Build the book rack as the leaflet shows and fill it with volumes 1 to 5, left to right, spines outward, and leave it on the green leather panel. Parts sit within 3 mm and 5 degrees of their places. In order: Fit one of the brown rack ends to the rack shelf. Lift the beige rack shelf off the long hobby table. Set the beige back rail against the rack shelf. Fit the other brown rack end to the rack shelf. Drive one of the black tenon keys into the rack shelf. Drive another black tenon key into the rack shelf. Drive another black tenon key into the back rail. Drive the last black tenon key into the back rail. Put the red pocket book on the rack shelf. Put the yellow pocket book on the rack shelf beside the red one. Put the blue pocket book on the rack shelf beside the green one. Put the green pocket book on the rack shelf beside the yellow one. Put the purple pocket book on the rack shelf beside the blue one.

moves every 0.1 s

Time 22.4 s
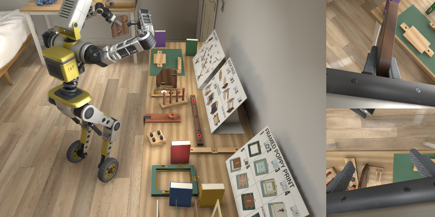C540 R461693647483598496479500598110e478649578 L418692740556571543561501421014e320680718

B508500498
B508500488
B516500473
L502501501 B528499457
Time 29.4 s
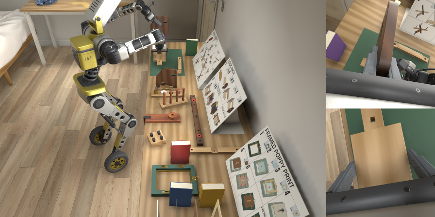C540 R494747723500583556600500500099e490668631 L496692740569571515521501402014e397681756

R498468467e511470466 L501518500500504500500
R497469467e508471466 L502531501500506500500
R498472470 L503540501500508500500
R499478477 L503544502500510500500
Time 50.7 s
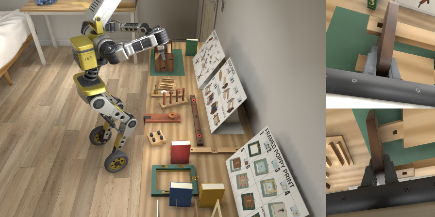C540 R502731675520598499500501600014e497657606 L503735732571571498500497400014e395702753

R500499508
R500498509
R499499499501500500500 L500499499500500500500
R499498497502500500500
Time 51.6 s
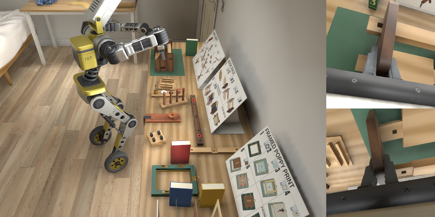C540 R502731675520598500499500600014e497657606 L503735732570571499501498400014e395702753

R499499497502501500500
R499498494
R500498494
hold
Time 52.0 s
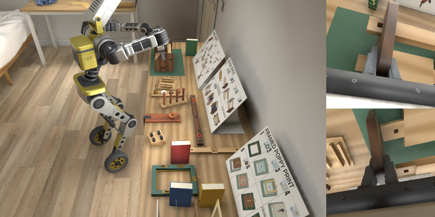C540 R502731673520598501500498600014e497657604 L503735732570571499501498400014e395702753

R500500500
hold
hold
R500500502
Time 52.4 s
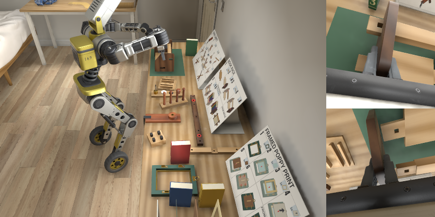C540 R502731674520598501500499600014e497657604 L503735732570571499501498400014e395702753

R500501504
R500502505501499500500
R500502504
R500502504
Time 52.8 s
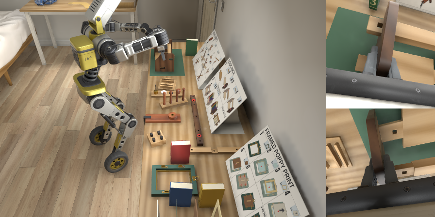C540 R502732675520598502499498600014e497658605 L503735733570571500501499400014e395702753

R500501505501500500500
R500499500500500500500 L500499500500500500500
R500498498501500500500
hold
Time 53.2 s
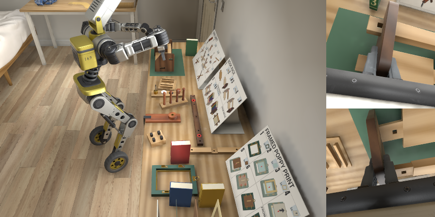C540 R503732675520598502499498600014e497658606 L503735733570571500501500400014e396702753

hold
L499499500
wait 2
R500500497501500500500
R500500494
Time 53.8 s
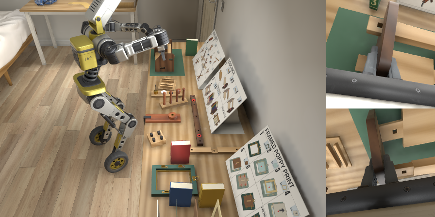C540 R503732675519598502499498600014e497658605 L503735733570571500501500400014e395702753

hold
R499499498
hold
hold
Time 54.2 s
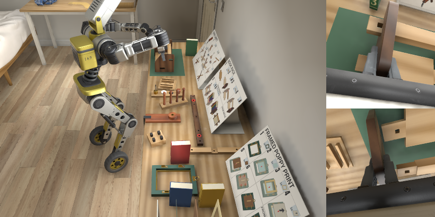C540 R502733674519598503499497600014e497658603 L503735733570571500501500400014e395702753

R500499500
R500500502
R500501504501500500500
R500501505
R500500506502501500500
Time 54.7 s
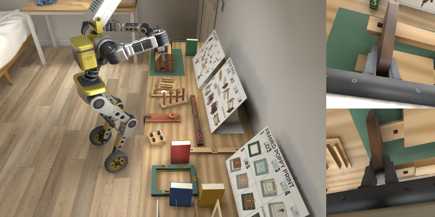C540 R503733675519598504499496600014e497659604 L503735733570571500501500400014e395702753

R500500506
R500500506
R499499499501500500500 L500500499500500500500
hold
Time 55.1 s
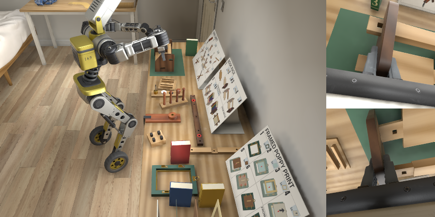C540 R503734676519598503500497600014e497659605 L503736733570571501501501400014e396702753

L499499499
L499498500
hold
hold
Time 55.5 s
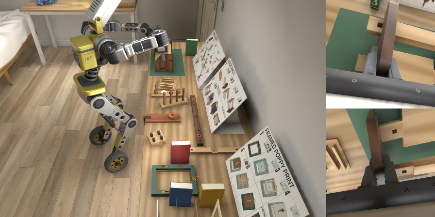C540 R503733676519598504500496600014e498659604 L503736733570571502501501400014e396702753

R500500497
R500500494
R500499494
hold
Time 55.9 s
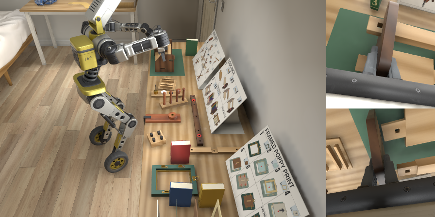C540 R503733674519598504500495600014e498659603 L503735733570571502501501400014e396702753

R500499500
hold
R500500500501500500500
R500501500
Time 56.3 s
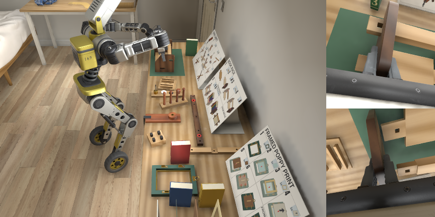C540 R503734674519598505500495600014e498659602 L503735733570571502501501400014e396702753

R500502501501500500500
R500503502501500500500
R500503502
R499501503501500500500
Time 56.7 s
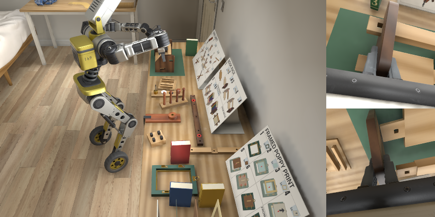C540 R503735675519598506500494600014e498660602 L503735733570571502501501400014e396702753

R499501505
R500501507
R500499500500500500500 L500500500500500500500
R500500498 L500500499
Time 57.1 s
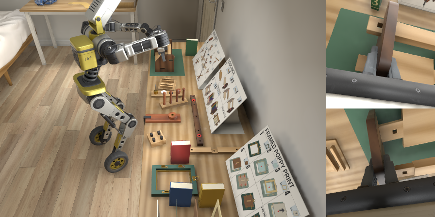C540 R503735676520598505500495600014e498660604 L503736734570571502501502400014e396702753

hold
hold
R500500500500500501500
hold
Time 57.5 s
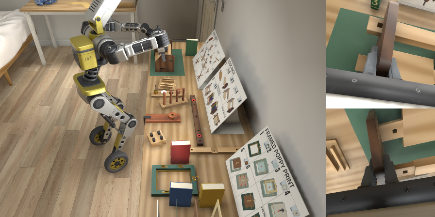C540 R503735675520598506500494600014e498660603 L503736733570572502501502400014e396702753

hold
R499500498
R499501495
R499501494
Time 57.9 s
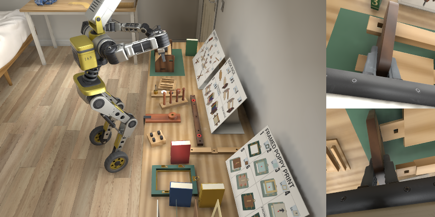C540 R503735674520598507500493600014e498660602 L503736733570572502501502400014e396702753

R500500496500500501500
hold
hold
hold
R498501500
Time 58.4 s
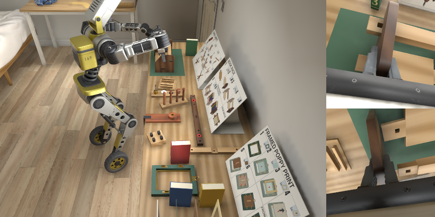C540 R503735674519598507500493600014e498660601 L503736733570572502501502400014e396702753

R496502500
R494503501
R494503502
R495503504
